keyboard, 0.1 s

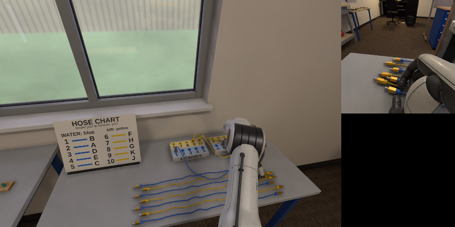R 503 772 561, 53 85 1, 2 -1 -100, 10, tips 24 44 154, 25 89 156, 9 62 105, -14 57 94, -30 55 84. Base. Camera 775, 0 56 83, 100 0 0

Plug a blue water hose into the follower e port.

> x1
